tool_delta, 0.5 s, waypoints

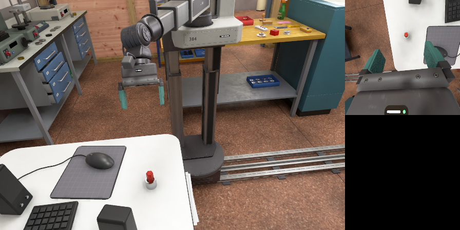R -102 332 539, 6 83 -56, -99 0 -11, 94. Camera 602, -3 57 82, 100 6 0

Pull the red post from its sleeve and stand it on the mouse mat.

R429500606
